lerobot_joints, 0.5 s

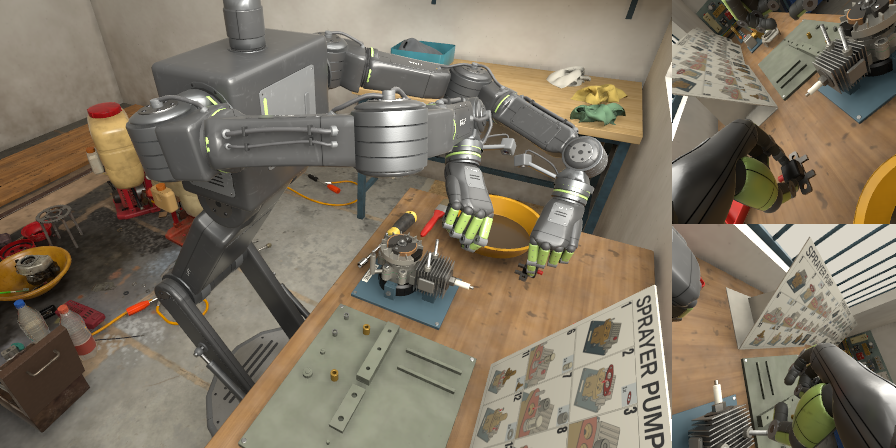R joints 99 -10 -106 82 82 -116 128, 425 14 992, -17 -30 -94, 69 -72 10, 12, tips 17 28 106, 17 66 108, 6 43 74, -10 40 66, -21 39 59. L joints 78 30 -88 59 120 -68 -77, 559 135 899, 1 -1 -100, 10 99 -1, 8, tips 15 -31 124, 15 -64 126, 6 -45 63, -10 -43 56, -22 -41 51. Torso joints 448. Base. Camera 531 -595 1476, -40 70 -60, 87 48 -2
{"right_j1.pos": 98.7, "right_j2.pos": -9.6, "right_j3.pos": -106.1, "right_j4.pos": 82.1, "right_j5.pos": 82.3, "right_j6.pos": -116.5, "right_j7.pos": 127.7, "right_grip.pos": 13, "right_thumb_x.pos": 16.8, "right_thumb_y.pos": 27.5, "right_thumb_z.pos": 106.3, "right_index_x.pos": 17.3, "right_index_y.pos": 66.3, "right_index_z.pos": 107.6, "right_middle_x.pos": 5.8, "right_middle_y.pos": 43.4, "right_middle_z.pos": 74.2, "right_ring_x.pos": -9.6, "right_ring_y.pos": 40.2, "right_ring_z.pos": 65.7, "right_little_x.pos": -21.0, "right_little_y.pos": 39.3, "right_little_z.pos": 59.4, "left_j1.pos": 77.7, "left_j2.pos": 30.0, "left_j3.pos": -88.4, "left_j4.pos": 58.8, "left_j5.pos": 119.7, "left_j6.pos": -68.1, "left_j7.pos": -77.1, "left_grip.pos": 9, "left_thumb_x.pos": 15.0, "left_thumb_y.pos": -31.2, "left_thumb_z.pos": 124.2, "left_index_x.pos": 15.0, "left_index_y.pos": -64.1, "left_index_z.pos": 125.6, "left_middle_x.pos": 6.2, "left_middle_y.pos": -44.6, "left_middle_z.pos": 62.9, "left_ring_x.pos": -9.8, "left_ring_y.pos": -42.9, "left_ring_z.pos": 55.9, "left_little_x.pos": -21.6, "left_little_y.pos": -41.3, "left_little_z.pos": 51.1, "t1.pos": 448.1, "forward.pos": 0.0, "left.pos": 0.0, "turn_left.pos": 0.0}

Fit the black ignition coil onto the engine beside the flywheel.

{"right_j1.pos": 98.7, "right_j2.pos": -9.6, "right_j3.pos": -106.2, "right_j4.pos": 82.0, "right_j5.pos": 82.3, "right_j6.pos": -116.4, "right_j7.pos": 127.7, "right_grip.pos": 13, "right_thumb_x.pos": 17.3, "right_thumb_y.pos": 27.0, "right_thumb_z.pos": 106.8, "right_index_x.pos": 17.2, "right_index_y.pos": 66.1, "right_index_z.pos": 107.6, "right_middle_x.pos": 5.7, "right_middle_y.pos": 43.5, "right_middle_z.pos": 74.4, "right_ring_x.pos": -9.7, "right_ring_y.pos": 40.7, "right_ring_z.pos": 65.0, "right_little_x.pos": -20.8, "right_little_y.pos": 39.3, "right_little_z.pos": 59.5, "left_j1.pos": 80.8, "left_j2.pos": 31.0, "left_j3.pos": -89.4, "left_j4.pos": 60.6, "left_j5.pos": 121.2, "left_j6.pos": -69.3, "left_j7.pos": -75.2, "left_grip.pos": 0, "left_thumb_x.pos": 17.0, "left_thumb_y.pos": -52.4, "left_thumb_z.pos": 116.7, "left_index_x.pos": 18.9, "left_index_y.pos": -42.9, "left_index_z.pos": 117.9, "left_middle_x.pos": 6.2, "left_middle_y.pos": -44.8, "left_middle_z.pos": 63.1, "left_ring_x.pos": -10.0, "left_ring_y.pos": -43.2, "left_ring_z.pos": 55.6, "left_little_x.pos": -20.9, "left_little_y.pos": -40.7, "left_little_z.pos": 51.6, "t1.pos": 448.5, "forward.pos": -0.2, "left.pos": 0.0, "turn_left.pos": 0.0}
